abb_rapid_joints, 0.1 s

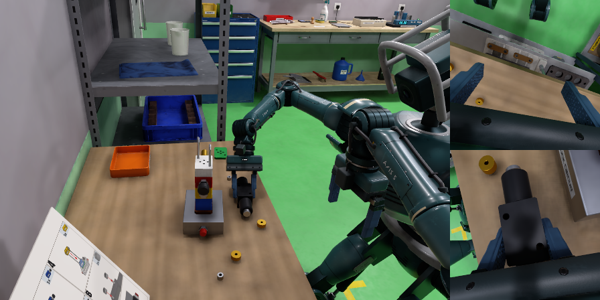R joints 102 79 -109 119 -68 55 -43, 399 -237 25, 15 55 -82, 96 -26 0, 46. L joints 104 32 -68 124 118 -106 98, 290 94 187, 0 0 -100, 0 100 0, 110. Torso joints 252. Base. Camera 734 556 646, -28 -83 -48, -95 30 3
T_ROB_R: MoveAbsJ [101.8,78.8,-109.1,119.5,-68.3,54.6,-43.3], vmax, fine, tool0;
T_ROB_R: g_MoveTo 45.9;
T_ROB_L: MoveAbsJ [104.5,32.3,-68.3,123.8,117.6,-106.4,97.9], vmax, fine, tool0;
T_ROB_L: g_MoveTo 110.0;
Set_torso [251.6];
Set_base [0.0,0.0,0.0];

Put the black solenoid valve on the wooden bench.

T_ROB_R: MoveAbsJ [101.9,78.9,-109.0,119.5,-68.1,54.8,-43.4], vmax, fine, tool0;
T_ROB_R: g_MoveTo 68.0;
Set_base [0.0,0.1,0.0];
